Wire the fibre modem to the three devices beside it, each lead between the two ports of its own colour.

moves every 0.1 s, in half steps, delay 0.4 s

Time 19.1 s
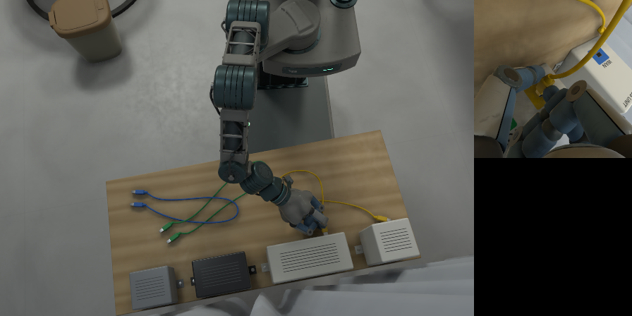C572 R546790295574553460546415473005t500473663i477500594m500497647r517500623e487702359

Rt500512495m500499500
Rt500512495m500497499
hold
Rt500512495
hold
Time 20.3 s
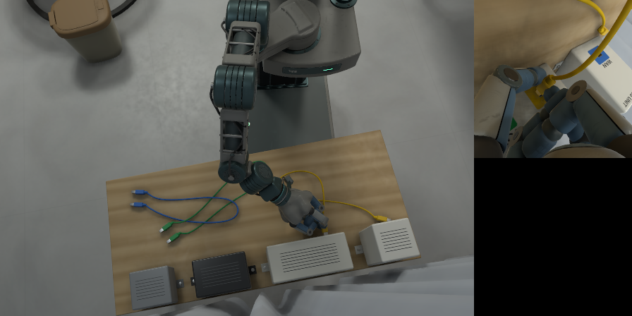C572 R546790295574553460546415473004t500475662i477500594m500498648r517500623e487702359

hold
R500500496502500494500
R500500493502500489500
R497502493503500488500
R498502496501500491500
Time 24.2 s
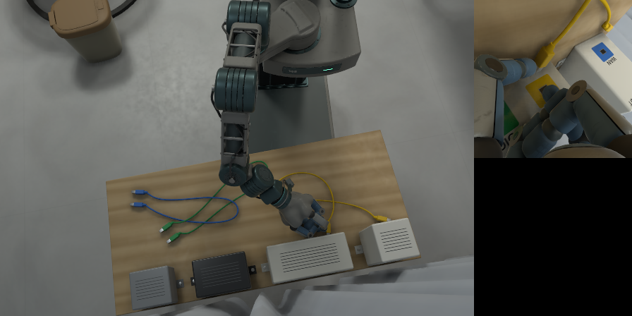C572 R546790292574553459546415473018t500459660i477500594m500496647r517500624e487703358

R501500510t500505498
R501500503
hold
hold
hold
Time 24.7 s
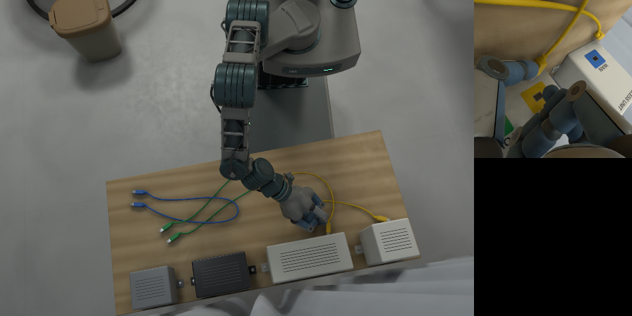C572 R546790298574553459546415473013t500464659i477500595m500496647r516500624e487701360

Rt500510503m500500499
hold
Rt500512500
Rt500515497
hold
Rt500507498
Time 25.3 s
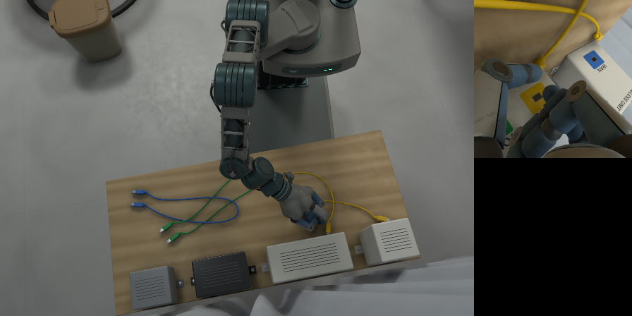C572 R547790298575553460546415473006t500472660i477500595m500497647r516500624e487701360

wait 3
Rt500490498
hold
Rt500489499m500499500
Rt500488501
Rt500491501
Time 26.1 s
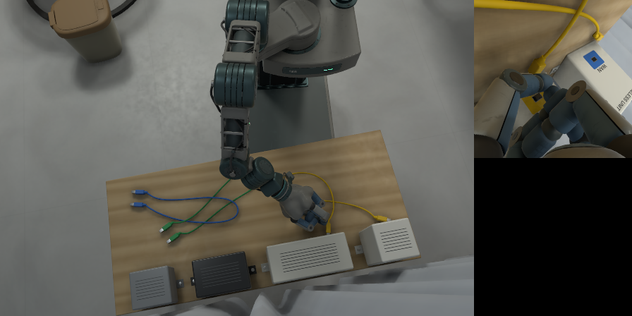C572 R547790298575553460546415473000t500486658i477500595m500498647r515500624e487701360

hold
hold
hold
hold
R499498502
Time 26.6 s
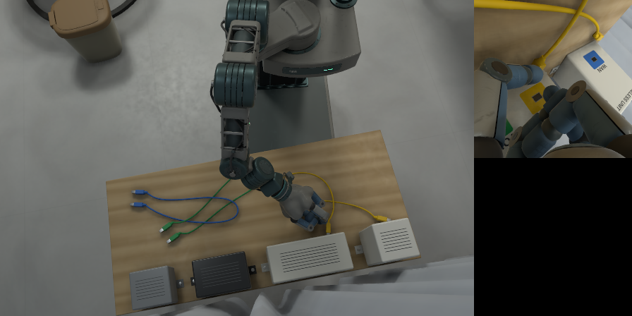C572 R547790298575553460546415473009t500469658i477500595m500497647r515500624e487701360

hold
hold
R502500501
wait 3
Rt500509503
hold
Rt500512501
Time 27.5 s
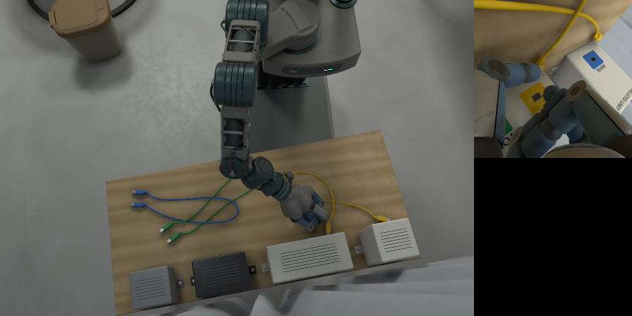C572 R547790298575553460546415473011t500467658i477500595m500497647r515500624e487700360

Rt500515497
hold
hold
hold
hold
hold
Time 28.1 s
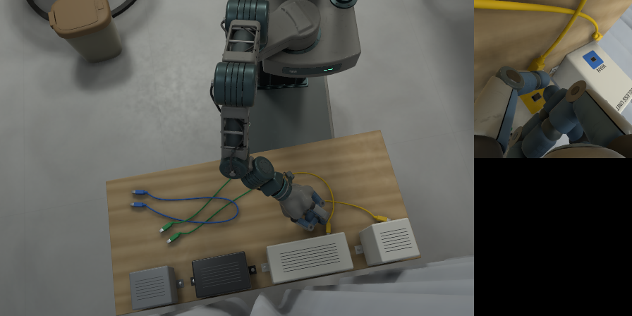C572 R547790298575553460546415473000t500484659i477500595m500497647r515500624e487700360

Rt500490498
hold
Rt500490498
Rt500485500
Rt500485501
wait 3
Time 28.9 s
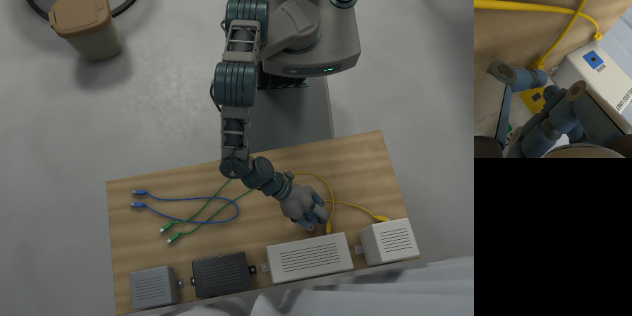C572 R547790298575553460546415473002t500476656i477500595m500497647r515500624e487700360

hold
R503498502491502513500
R507494504483506530500
R513490506478508545500e564426548
R514490504474510555500e583422552
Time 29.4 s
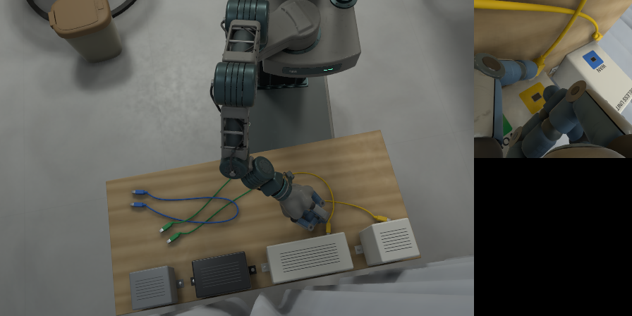C572 R547790298575553460546415473017t500462657i477500595m500497647r515500624e487700360

R514490504474510562500e599428550
R514490504477508566500e607436545
R513488501479508565500
R514492500483508567500
R516494498487508568500
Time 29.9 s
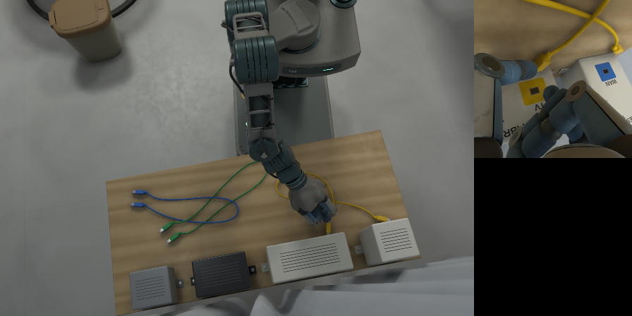C572 R548789299552566446570431483017t500461657i477500595m500497647r515500624e498688368

R517494496490508570500
R514498497495508571500
R517502496498508570500
R515510495502510568500
R514518497505510565500
